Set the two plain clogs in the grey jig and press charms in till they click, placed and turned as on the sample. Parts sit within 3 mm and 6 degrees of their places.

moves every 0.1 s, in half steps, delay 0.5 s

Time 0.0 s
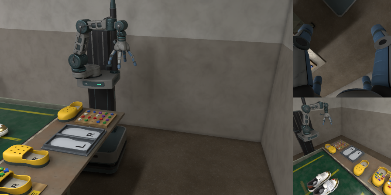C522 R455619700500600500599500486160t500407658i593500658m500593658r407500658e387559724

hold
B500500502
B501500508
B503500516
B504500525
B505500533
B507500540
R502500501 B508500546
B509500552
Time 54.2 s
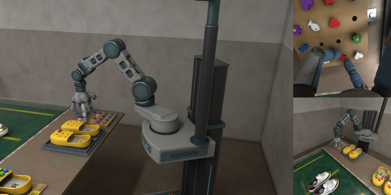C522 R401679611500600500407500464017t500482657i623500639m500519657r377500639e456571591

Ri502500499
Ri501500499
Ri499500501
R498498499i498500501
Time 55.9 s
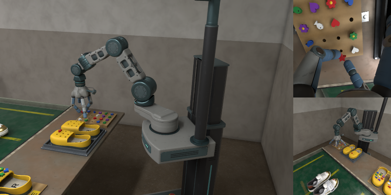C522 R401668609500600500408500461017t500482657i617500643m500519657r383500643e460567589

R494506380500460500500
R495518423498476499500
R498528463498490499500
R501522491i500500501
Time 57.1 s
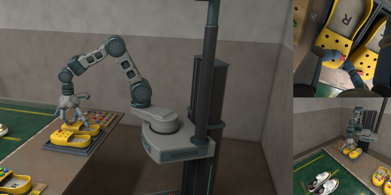C522 R398664561501600500448500415017t500482657i618500644m500519657r383500643e460563568

R502502501
R502504501
R500506500
R500506500
R500506500
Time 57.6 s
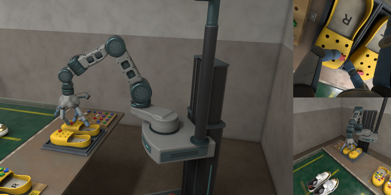C522 R398664561501600500448500414017t500482657i619500642m500519657r383500643e460563568

R500506500m500499500
Rt500499500m500499500
R500498500t500498500m500502500
R500492500
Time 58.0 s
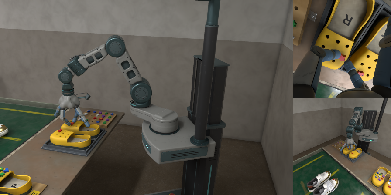C522 R398665561501600500449500414017t500482657i620500642m500519657r383500643e459564568

R500490500
R499488502t500497500i502500499m500502500r498500498
R501490503i503500497m500502500r495500497
Rr495500496
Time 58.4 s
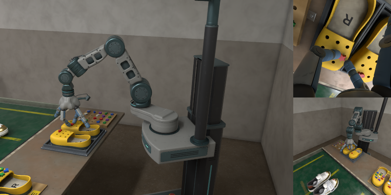C522 R398666561501600500449500414018t500482657i620500642m500519657r383500643e459564568

Ri503500497r496500497
Rm500501500r498500498
hold
Rt500504501m500496501r499500499
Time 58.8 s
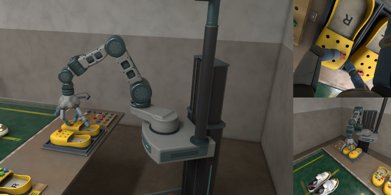C522 R398664561501600500449500414022t500480657i620500642m500521657r383500643e460563568

hold
Rt500504500
Rt500506500m500494500
Rt500506500m500494500
Rt500505500m500494499
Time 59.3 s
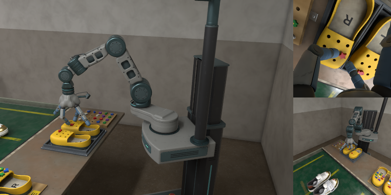C522 R398664562501600500449500414026t500478657i624500638m500523657r377500639e460563568

Rt500506500m500494500
Rt500506500m500494500
Rt500506500m500495500
Rt500501499m500498499
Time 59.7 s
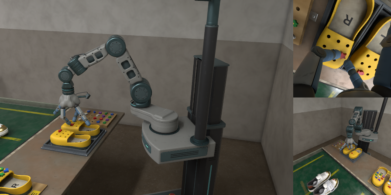C522 R398664562501600500449500414014t500484658i624500638m500517658r376500638e460563568

R500502500t500505498i499500501m500493497r501500501
R498506499t500508496i496500504m500488494r504500503
R499510497t500509496i493500506m500486493r507500506
R501510498t500503498i492500506m500495497r507500506
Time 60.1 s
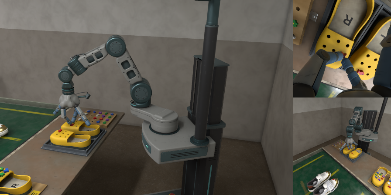C522 R398664562501600500449500414000t500491658i624500638m500510658r376500638e460563568

R500514500t500504498i494500505m500493497r507500505
R500518500t500507496i494500505m500489494r507500505
R500520500t500508496i493500505m500487493r507500505
Rr507500505
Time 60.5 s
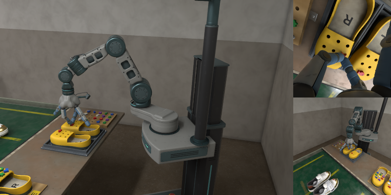C522 R398665562501600500449500414000t500493657i622500640m500508657r379500640e460563568

Rr507500505
Ri495500503r507500504
Ri494500503r504500502
R502522501i494500503
